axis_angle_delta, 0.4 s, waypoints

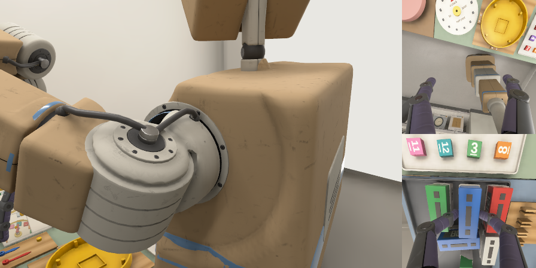R 437 -455 70, 0 0 -100, 96 -29 0, 34, tips 0 -26 146, 0 24 146. L 368 179 339, 0 0 -100, 0 -100 0, 126, tips 0 75 146, 0 -74 147. Base. Camera -154 455 636, 49 -82 -29, -86 -50 -3

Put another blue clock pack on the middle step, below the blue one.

right position: -0.8 -0.7 6.5; rotation: 0.00 0.08 1.00 4.3; gripper: 1.9; thumb: 0.0 1.3 -0.4; index: 0.0 -1.7 -0.5
left position: -0.1 0.0 0.0
base: 0.0 0.0 0.0
